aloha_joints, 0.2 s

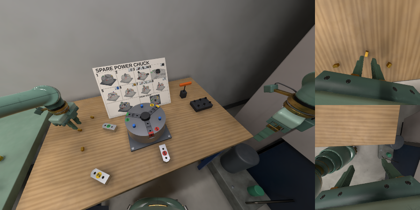R joints 116 87 -103 128 -124 114 -28, 349 -384 197, 0 0 -100, 52 -86 0, 80. L joints 91 70 -102 92 112 -85 -45, 461 440 53, -1 -1 -100, 100 -5 -1, 23. Torso joints 319. Base. Camera 153 1 536, 69 1 -72, 1 -100 0
[1.584, 1.216, -1.787, 1.613, 1.954, -1.477, -0.789, 0.20, 2.029, 1.516, -1.805, 2.234, -2.158, 1.994, -0.483, 0.73, 0.319, 0.000, 0.000, 0.000]

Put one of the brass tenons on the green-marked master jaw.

[1.549, 1.210, -1.788, 1.587, 1.928, -1.432, -0.820, 0.20, 2.030, 1.517, -1.805, 2.235, -2.159, 1.995, -0.484, 0.73, 0.319, 0.000, 0.000, 0.000]
